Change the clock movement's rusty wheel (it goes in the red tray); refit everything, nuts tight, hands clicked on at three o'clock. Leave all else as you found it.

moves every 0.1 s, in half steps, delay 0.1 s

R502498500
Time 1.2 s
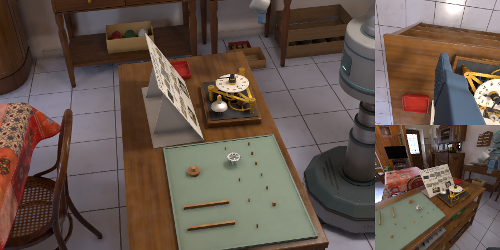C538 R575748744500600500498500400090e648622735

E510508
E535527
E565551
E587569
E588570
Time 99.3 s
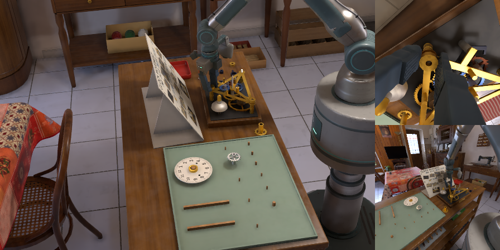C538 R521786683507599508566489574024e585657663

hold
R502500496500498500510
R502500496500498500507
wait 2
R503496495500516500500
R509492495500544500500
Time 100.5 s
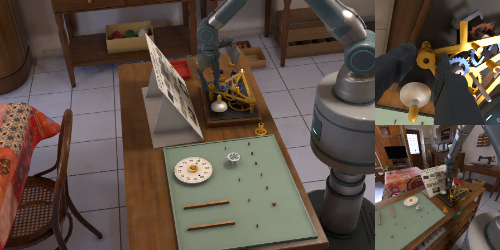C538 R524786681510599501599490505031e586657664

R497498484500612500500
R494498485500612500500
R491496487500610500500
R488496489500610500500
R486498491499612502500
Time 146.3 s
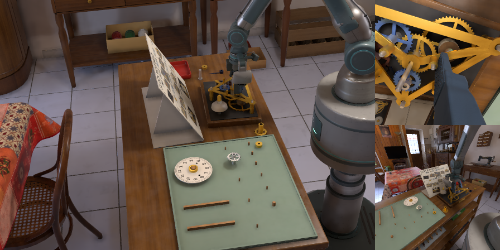C538 R545787674500600500509500400083e600645661

R502498500500500500460
R502498500500500500490
R502498498500500500490
R502498498500500500490
hold
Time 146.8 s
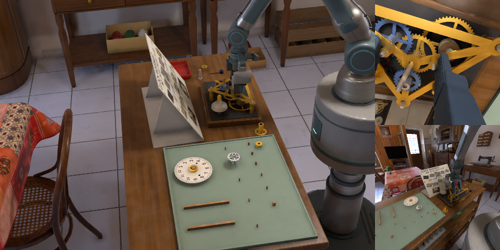C538 R545787674500600500509500400073e600645661

hold
hold
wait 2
R502476500
R502454500
R502432500
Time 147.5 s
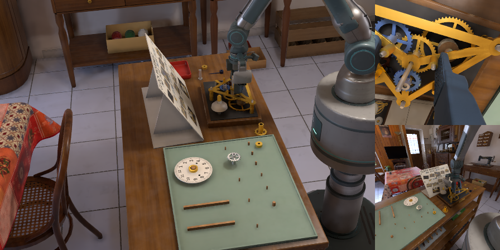C538 R545786674500600500509499400073e600645660

R502422498
R500416500
R500418496
R494426473
R489440443
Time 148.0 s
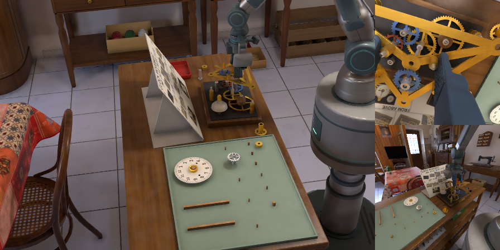C538 R545765673500600499509499400073e615637656

R483470416
R483500398
R481516392500498500500
R479518390
R480518392500498502500
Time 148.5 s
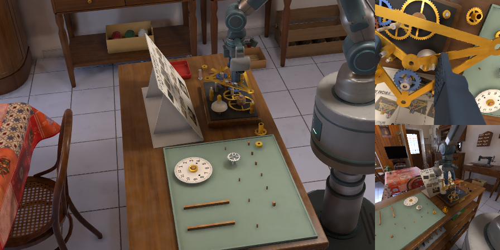C538 R540762649501600500509500400073e613637647

R480518392
R482518392
R480516392
R480516392
R478516391498498502500
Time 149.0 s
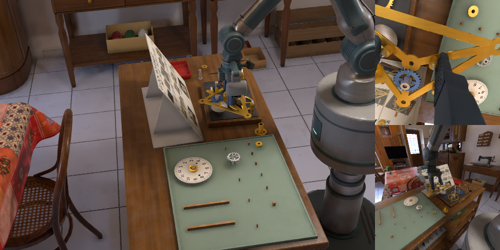C538 R535768620500600501510501400073e605642635

R478518393
R479518393
R479518393
R479516393500498500500
R479516393
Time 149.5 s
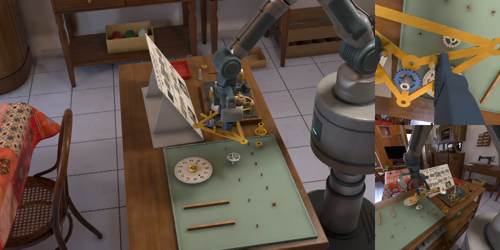C538 R530773594500600500511500401073e598649624

R480518393500498502500
R480518393
R480516395
R478516395
R480516395
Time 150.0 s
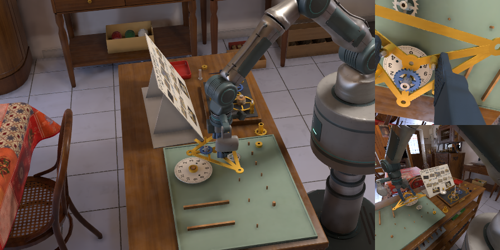C538 R524778565500600501512501401073e591661608

R480516395498498502500
R480516395
R479516395
R479516395
R482520405500498502500
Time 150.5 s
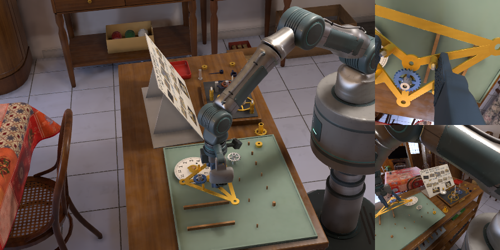C538 R518784534501600500513500401073e584684588

R485524424
R492528457
R498530488
R501518504
hold
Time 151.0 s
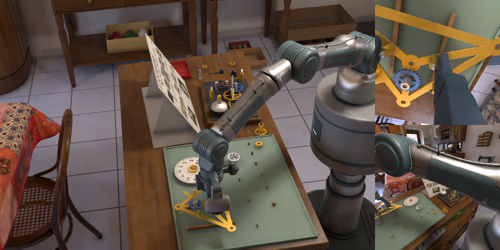C538 R515793520500600500514500401073e582698582

hold
R502494502502500500500
hold
hold
hold
